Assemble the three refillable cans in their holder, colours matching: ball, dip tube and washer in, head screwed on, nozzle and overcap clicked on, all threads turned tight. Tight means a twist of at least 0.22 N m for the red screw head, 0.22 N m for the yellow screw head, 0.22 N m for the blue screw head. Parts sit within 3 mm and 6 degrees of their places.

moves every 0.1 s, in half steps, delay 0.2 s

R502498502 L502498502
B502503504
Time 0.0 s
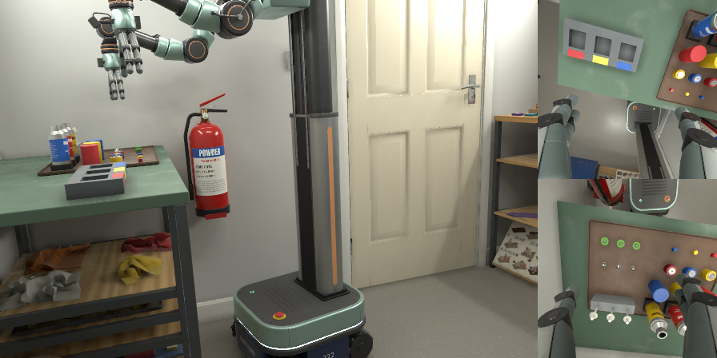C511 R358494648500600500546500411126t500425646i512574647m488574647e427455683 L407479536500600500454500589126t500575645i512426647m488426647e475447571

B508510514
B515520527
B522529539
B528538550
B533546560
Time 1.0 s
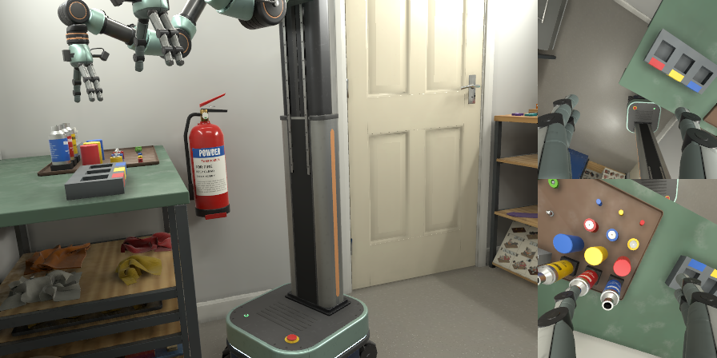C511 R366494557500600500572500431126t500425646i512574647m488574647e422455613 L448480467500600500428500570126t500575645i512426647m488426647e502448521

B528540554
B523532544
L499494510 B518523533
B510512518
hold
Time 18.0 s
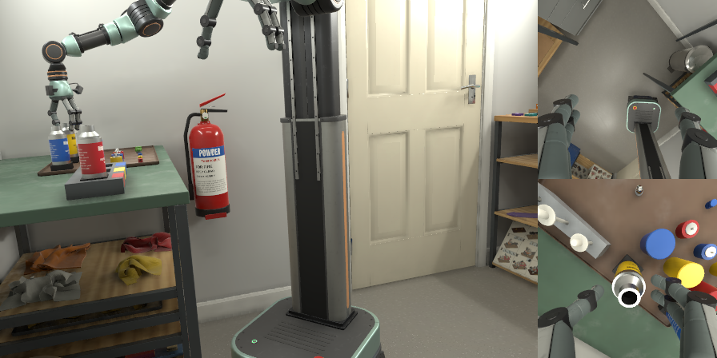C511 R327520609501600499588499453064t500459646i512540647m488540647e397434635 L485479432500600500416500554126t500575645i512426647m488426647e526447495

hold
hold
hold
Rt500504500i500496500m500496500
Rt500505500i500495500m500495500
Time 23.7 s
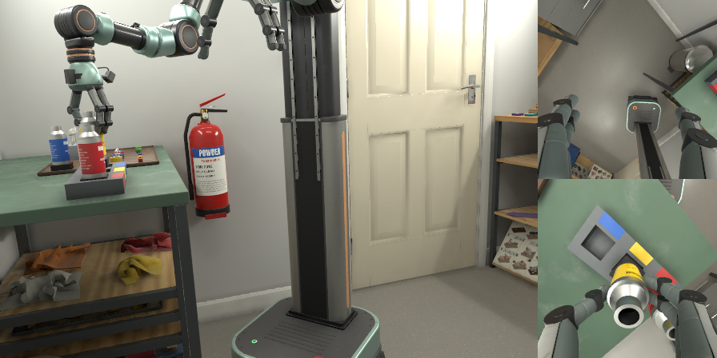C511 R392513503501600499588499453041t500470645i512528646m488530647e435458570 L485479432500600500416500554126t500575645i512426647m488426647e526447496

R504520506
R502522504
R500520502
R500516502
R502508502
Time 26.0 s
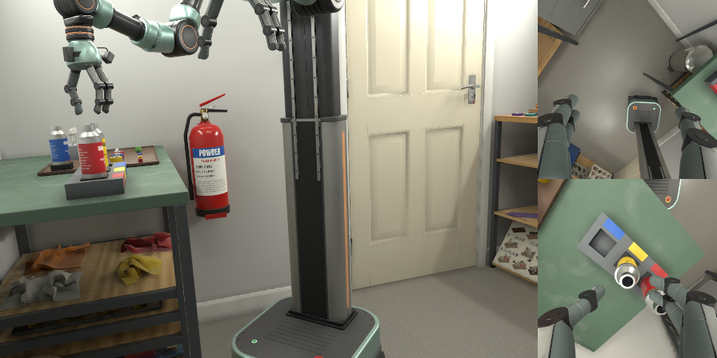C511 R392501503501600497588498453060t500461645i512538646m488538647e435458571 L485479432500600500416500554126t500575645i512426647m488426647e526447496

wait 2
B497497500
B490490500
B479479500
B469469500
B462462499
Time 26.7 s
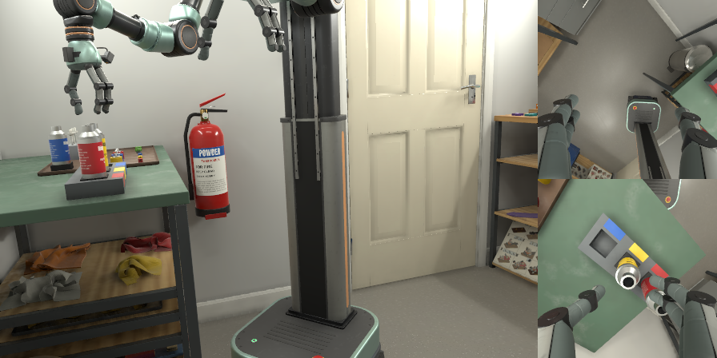C511 R391501507500600498588499453060t500461645i512538646m488538647e433458577 L484480436500600501416499554126t500575645i512426647m488426647e525448502

B460460499
B462462499
B468468500
B476476500
B487487500
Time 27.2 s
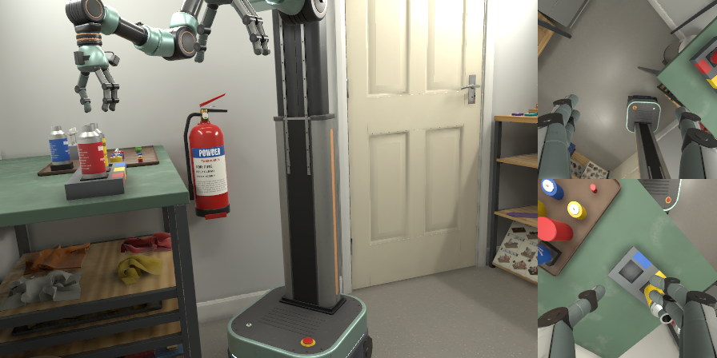C511 R385501537501600497588498453060t500461645i512538646m488538647e427458605 L477478466500600499416501555126t500575645i512426647m488426647e519447530

hold
hold
hold
hold
hold
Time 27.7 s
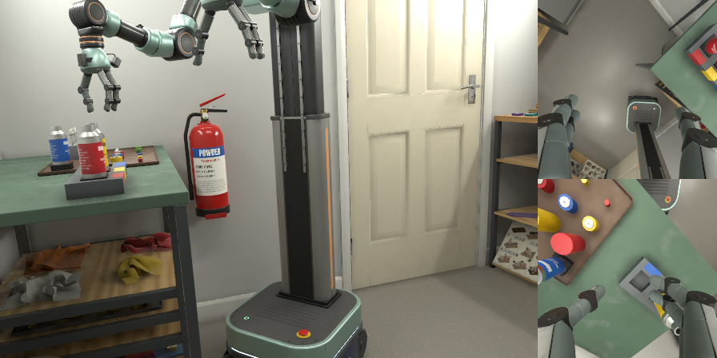C511 R384501541501600497588498453060t500461645i512538646m488538647e426457609 L477480470500600500416500554126t500575645i512426647m488426647e518447534

hold
hold
hold
hold
hold
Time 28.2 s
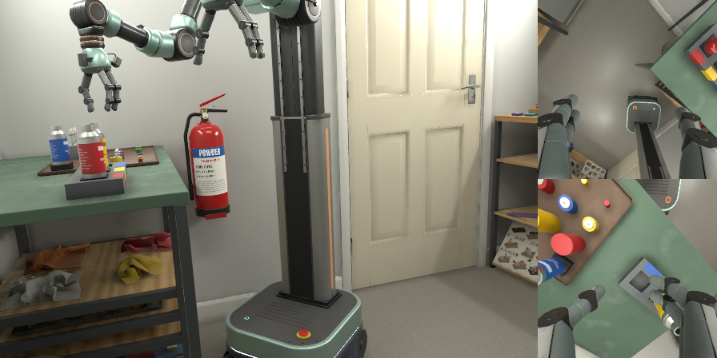C511 R384501542501600497588498453060t500461645i512538646m488538647e426458609 L476479472500600500416500555126t500575645i512426647m488426647e518447534

R483496513t500498500i500502500m500502499
R462494527
R441492539502500500500m500502500
R427492544
R418490547
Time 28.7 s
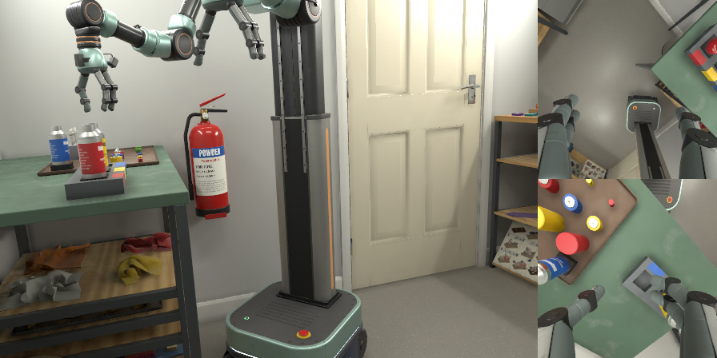C511 R376500546501600498588499453063t500459645i512539646m488539646e420457612 L477479471500600500416500555126t500575645i512426647m488426647e518447534

R418490549502500502500
R420492549 L502498502
R420494549
R420496549500500500500
R426504548
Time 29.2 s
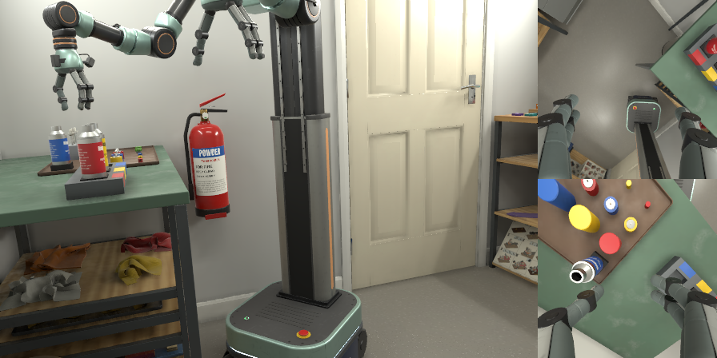C511 R356499558500600500588500453063t500459645i512539646m488540647e404451620 L476479471500600500416500555126t500575645i512426647m488426647e518447534

R441518539
R462530525
R483532511
R498526502
hold
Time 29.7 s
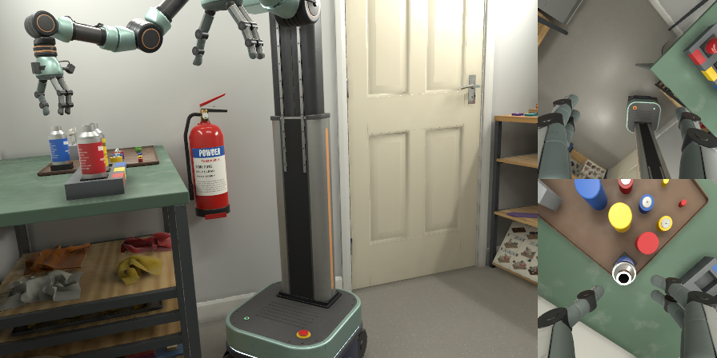C511 R339505568501600500588499453063t500459645i512539646m488540647e397446623 L476479471500600500416500555126t500575645i512426647m488426647e518448534

R504502502
hold
hold
R502516502
R504538502
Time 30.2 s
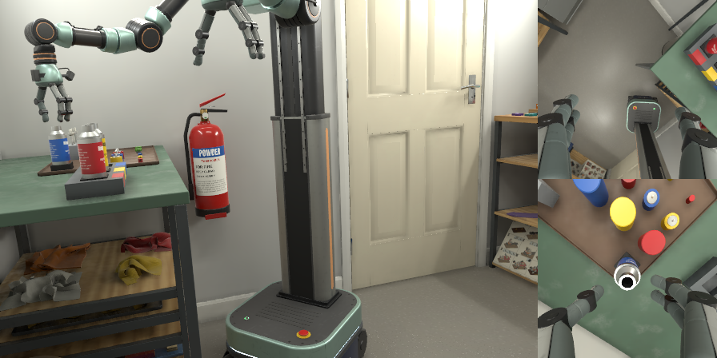C511 R339507568500600500588500453063t500459645i512539646m488540647e397447623 L476479471500600500416500555126t500575645i512426647m488426647e518448534

R504554502
R502560504
R502548504
R504534502500500500500
R502514502
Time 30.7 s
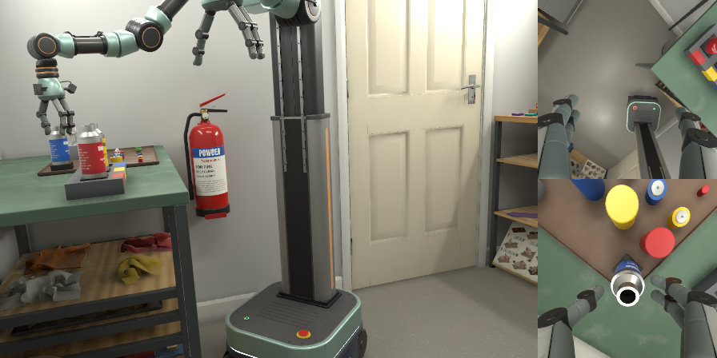C511 R339521568501600500588499453063t500459645i512539646m488540647e398446620 L476479471500600500416500555126t500575645i512426647m488426647e518447534

hold
hold
hold
hold
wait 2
R504496504
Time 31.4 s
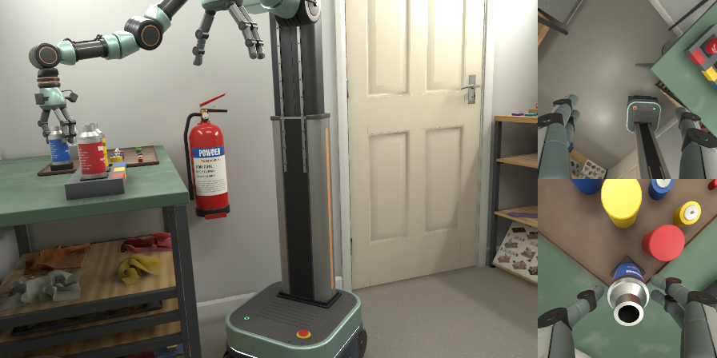C511 R339523568501600500588499453063t500459645i512539646m488540647e398446619 L476479471500600500416500555126t500575645i512426647m488426647e518448534

hold
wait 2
Rt500505500i500495500m500495500
hold
Rt500505500i500495500m500495500
Rt500505500i500495500m500495500
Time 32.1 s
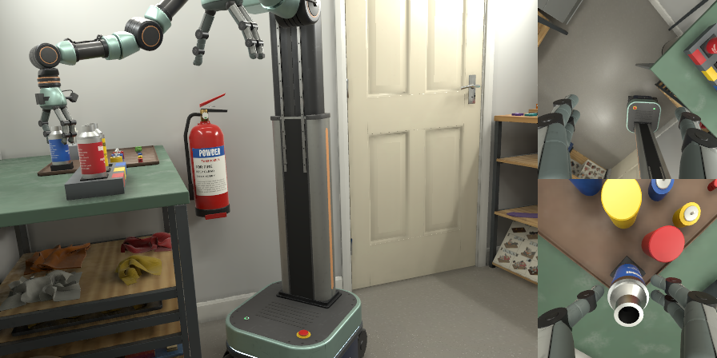C511 R339523568500600500588499453059t500461645i512538646m488538647e398446619 L476479471500600500416500555126t500575645i512426647m488426647e518447534

Rt500505500i500495500m500495500
Rt500505500i500495500m500495500
Rt500505500i500495500m500495500
Rt500505500i500495500m500495500
Rt500499500i500495500m500500499
Rt500504499i500498500m500497499
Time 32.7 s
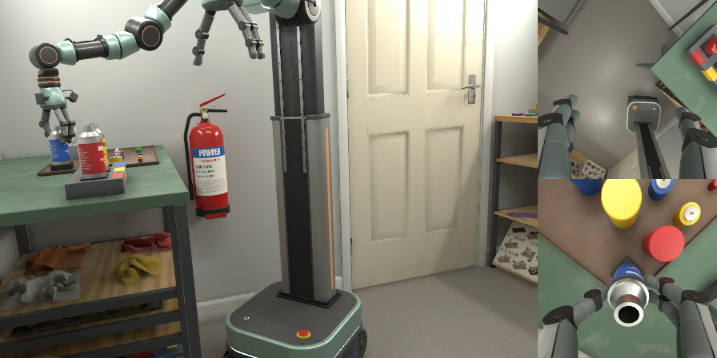C511 R339523568500600500588499453045t500468646i512529647m488531647e398446619 L476479471500600500416500555126t500575645i512426647m488426647e518447534

Rt500510497i500494498m500492498
Rt500516496i500491498m500488498
R502482502t500516496i500490498
R502456502t500516496i500489497m500488497
R509440491m500487497
R524440476498498502500
R541450457
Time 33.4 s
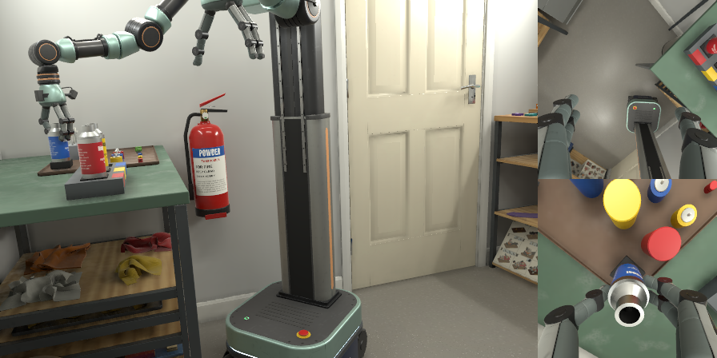C511 R340516568500600500588500453041t500471645i512528646m488530647e399447621 L476479471500600500416500555126t500575645i512426647m488426647e518448534

R555464439
R569474430
R574482430
R575484434
R577486437
